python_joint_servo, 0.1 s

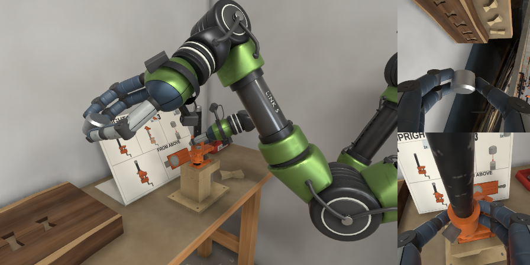R joints -7 19 119 -1 -71 113, 688 -237 218, 65 -53 -54, -63 -78 0, 36, tips 0 -26 144, 12 27 146, -12 27 146. L joints -11 55 92 -58 -107 -66, 785 225 415, 85 21 -49, -36 90 -24, 26, tips 0 22 145, 12 -22 146, -12 -20 146. Torso joints 495. Base. Camera 611 558 528, 9 -94 -33, -100 -10 1
right.servo_j([-0.115, 0.325, 2.069, -0.014, -1.245, 1.966])
right.gripper.move(0.036)
right.move_thumb(0.000, -0.026, 0.144)
right.move_index(0.012, 0.027, 0.146)
right.move_middle(-0.012, 0.027, 0.146)
left.servo_j([-0.196, 0.968, 1.601, -1.007, -1.875, -1.148])
left.gripper.move(0.026)
left.move_thumb(0.000, 0.022, 0.145)
left.move_index(0.012, -0.022, 0.146)
left.move_middle(-0.012, -0.020, 0.146)
torso.move(0.495)
base.move(0.000, 0.000, 0.000)

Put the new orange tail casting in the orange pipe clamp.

right.servo_j([-0.225, 0.397, 1.951, -0.392, -1.252, 2.260])
right.gripper.move(0.021)
right.move_thumb(0.000, -0.002, 0.135)
right.move_index(0.012, 0.007, 0.140)
right.move_middle(-0.012, 0.007, 0.140)
left.gripper.move(0.011)
left.move_thumb(0.000, -0.002, 0.136)
left.move_index(0.012, -0.003, 0.139)
left.move_middle(-0.012, -0.001, 0.138)
